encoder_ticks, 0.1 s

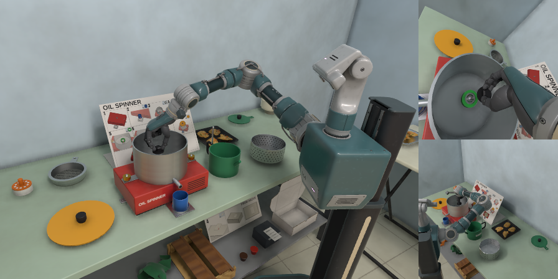R joints -51 127 53 101 84 -55 50, 601 -226 960, 0 0 -100, 100 0 0, 17, tips 15 31 124, 24 61 125, 7 64 125, -10 43 56, -22 42 51. Torso joints 565. Base. Camera 517 715 1488, -10 -88 -46, -99 9 6
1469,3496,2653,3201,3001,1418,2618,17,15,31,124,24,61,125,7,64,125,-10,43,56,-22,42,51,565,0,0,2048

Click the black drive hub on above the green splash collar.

1483,3504,2618,3207,2998,1446,2631,2,15,44,120,23,56,123,6,55,121,-10,42,56,-22,42,51,565,0,0,2048
